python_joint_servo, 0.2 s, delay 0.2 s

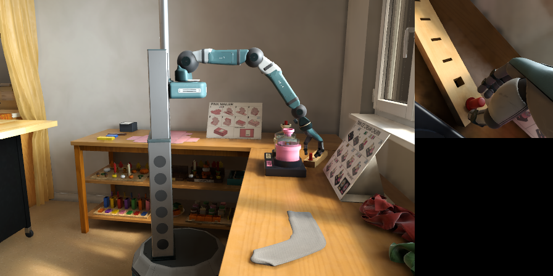R joints 15 81 64 8 0, 689 -158 819, -17 5 -98, 95 -26 -18, 34, tips 15 22 124, 21 71 126, 4 72 125. Torso joints 816. Base. Camera -48 -1738 1224, 12 98 -19, 99 -12 -1
arm.servo_j([0.270, 1.415, 1.124, 0.134, 0.002])
arm.gripper.move(0.034)
arm.move_thumb(0.015, 0.022, 0.124)
arm.move_index(0.021, 0.071, 0.126)
arm.move_middle(0.004, 0.072, 0.125)
torso.move(0.816)
base.move(0.000, 0.000, 0.000)

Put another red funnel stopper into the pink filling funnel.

arm.gripper.move(0.018)
arm.move_thumb(0.015, 0.030, 0.124)
arm.move_index(0.021, 0.061, 0.126)
arm.move_middle(0.004, 0.062, 0.125)
